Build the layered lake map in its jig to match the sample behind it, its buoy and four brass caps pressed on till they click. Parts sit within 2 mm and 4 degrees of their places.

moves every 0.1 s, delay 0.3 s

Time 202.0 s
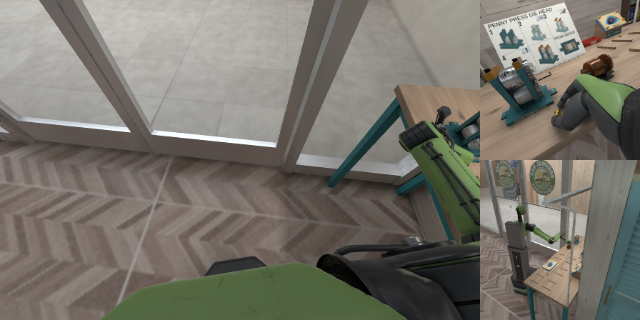C558 R661630340554566553570500428011t516529624i516566625m507544574r490540566e612593261 E492558

Rt499507498m500500497r500500497
Rm500500497r500500497
Rm500500497r500501497
Rm500500497r500501497
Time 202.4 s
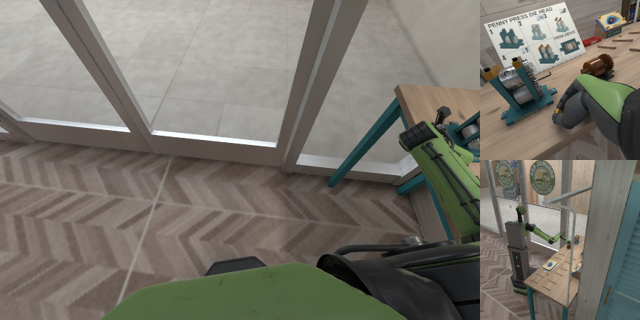C558 R661631340554566553570500428002t517534623i516560624m506544570r490540562e612593261 E492558

Rm500500497
R500499500
R500498500m500501498r500501499
R500492500500501499500t499505499i500495499
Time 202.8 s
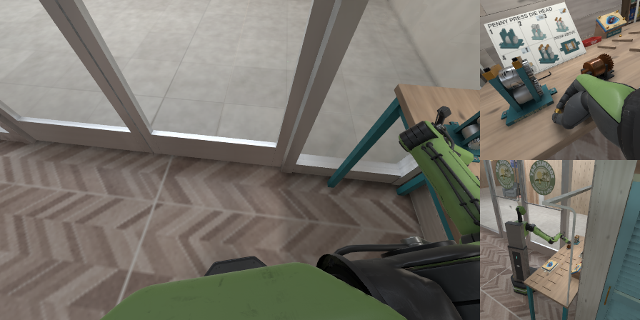C558 R661631340554566553570500428002t517535623i516559624m507544567r490541559e612593261 E492558

R500484500500501498500t499502500i500499500r500501499
R497477503499500497500t500501500i500499500m500500501r500500501
R491472506499497497500i500498500m500500502
R483471512500493497500m500499503r500499502
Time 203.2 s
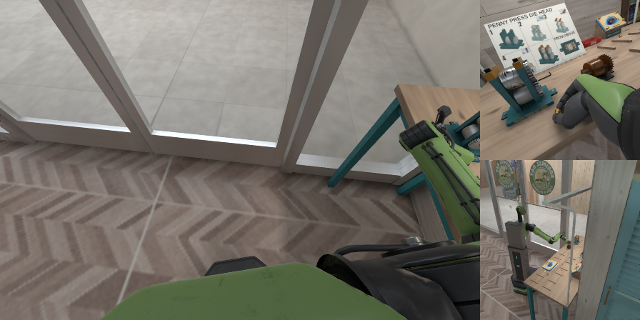C558 R661630340554566552569500428002t516535623i516560624m507544564r490542557e612592261 E492558

R474471518500488497500t500502500
R466472522500484498500i500497499r500500501
R463473523501482498500t500503499r500500501
R462473523501481497500t501504499i501496499
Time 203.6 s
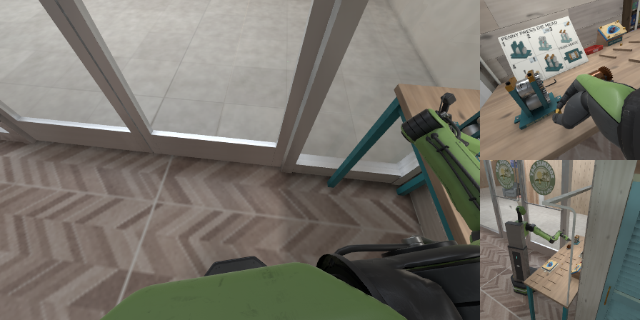C558 R657619343555563554572496431003t516534624i516561625m507544565r490542558e614589262 E492558

R461473522501480497500t501506499i501495499m500501499r500500499
R460473520502481497500t501504499i501496499
R460474518502481497500t500503499i500496499
R465478515502484497500t500504499i500495499
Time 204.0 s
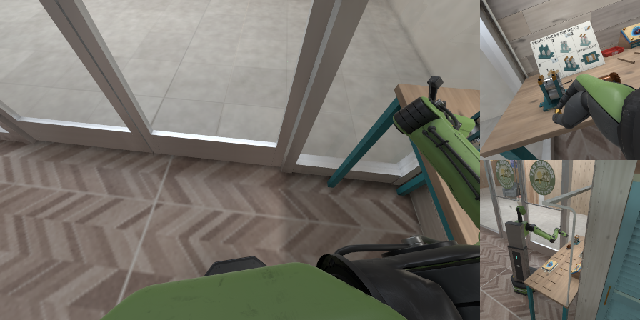C558 R642607353543561567587493451002t516534624i516560625m507544566r490542559e615586262 E492558

R476485510501489498500t500502499i500497499m500500501r500500501
R487492506501494499500
R495497502t501504499i501496499
hold
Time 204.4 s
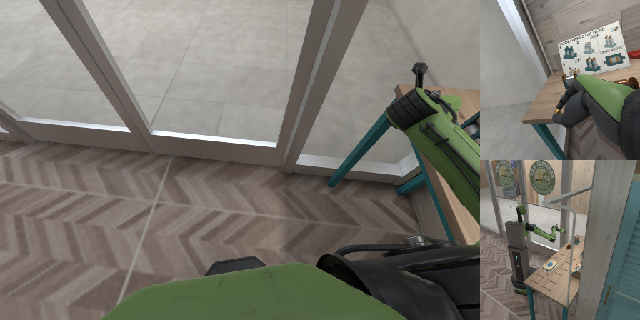C558 R625596361526558577596490475003t516535624i516560625m507545565r490542558e616585263 E492558

R499500500
R499500500500499500500
hold
R500500500500500500500
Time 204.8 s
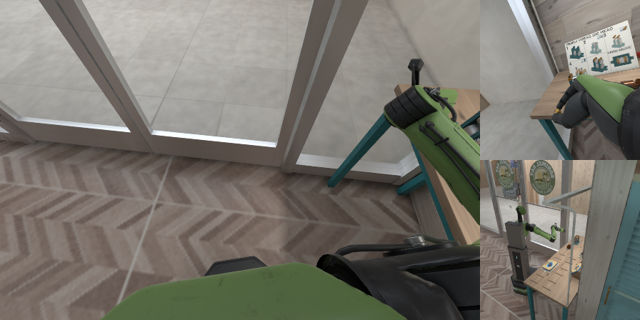C558 R622594362523557579597489480003t516534624i516560625m507544566r490542559e615585264 E492558

B498500498
B491500492
B481500482
B471501471
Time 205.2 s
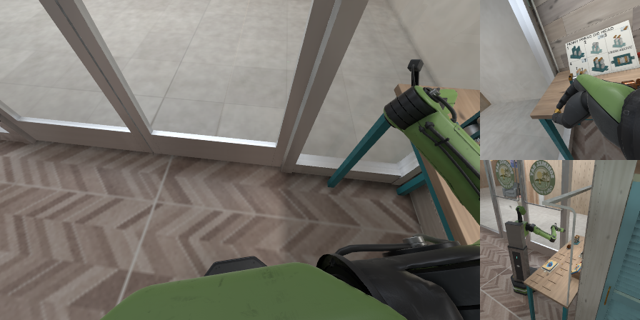C558 R621594362522557579597489481002t517535624i516560625m507544566r490542559e616585264 E492558

R501498496 B462501461
R501499497 B454502454
B447503447
R500499498 B440503441
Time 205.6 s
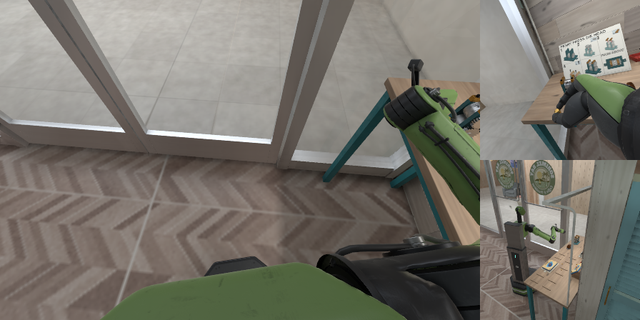C558 R622594362522557579597489480002t517535624i516560625m507544566r490542559e616585263 E492558

B435504438
B432504434
R500499499 B430505432
R500499499500500500500 B429505432
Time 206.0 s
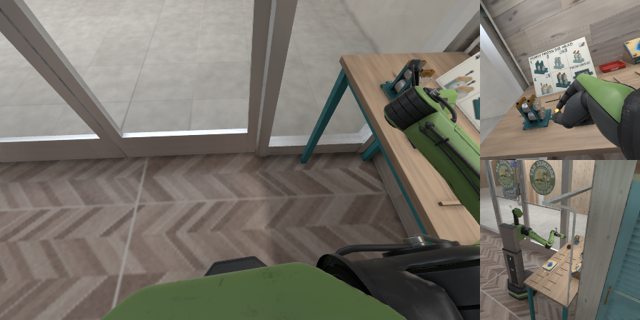C558 R622594362522557579597489480002t517535624i516560625m507544566r490542559e616585263 E492558

B431504433
B433504437
R498500501 B437504439
B442503444
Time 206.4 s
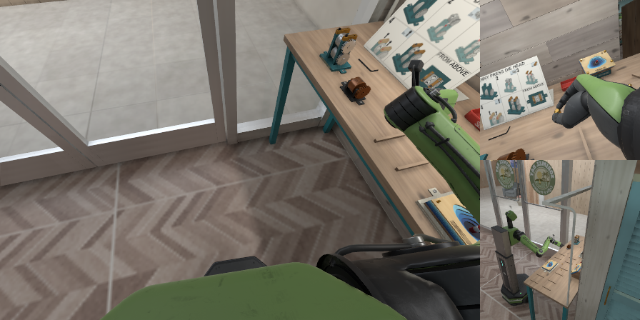C558 R622594362523557579597489480002t517535624i516560625m507544566r490542559e615585263 E492558

B449503451
B456502459
B465502467
R499500502 B474501477
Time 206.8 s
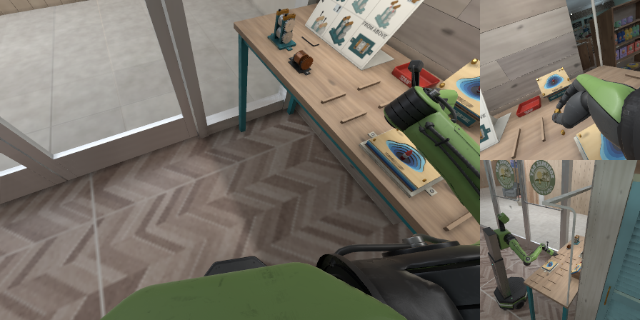C558 R622594362522557579597489480002t517535624i516560625m507544566r490542559e615585264 E492558

R499500502 B485501486
R498500503 B493501493
B491501490
B483501483
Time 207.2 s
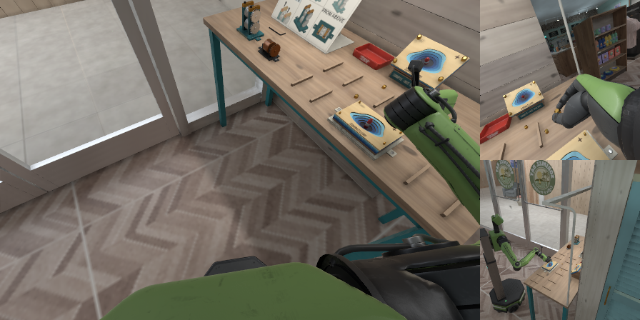C558 R622594362522557579597489480002t517535624i516560625m507544566r490542559e615585264 E492558

B479501481
B487501490
hold
Ri500495498
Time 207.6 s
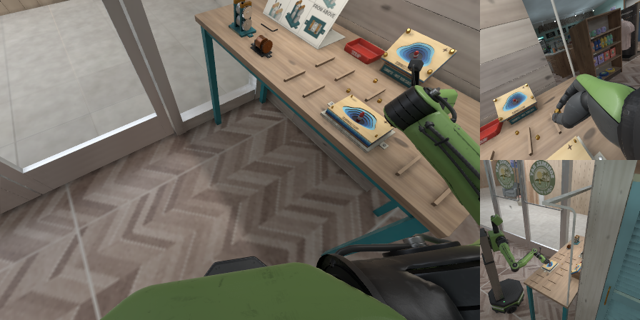C558 R622594362522558579597489480002t517535624i516560625m507544566r490542559e616585262 E492558

Ri500496499
hold
hold
Rt500503499
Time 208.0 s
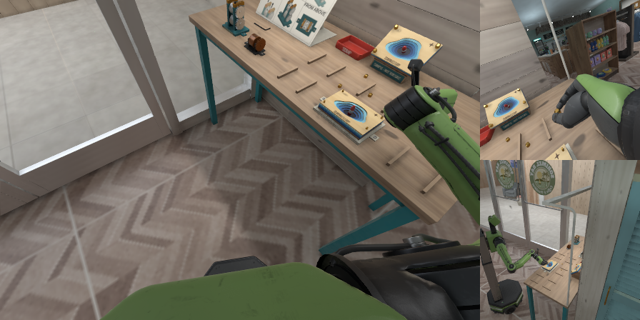C558 R622594362522557579597489480002t517535624i516560625m507544566r490542559e616585263 E492558

hold
hold
hold
R498505501499499501500 B500500500
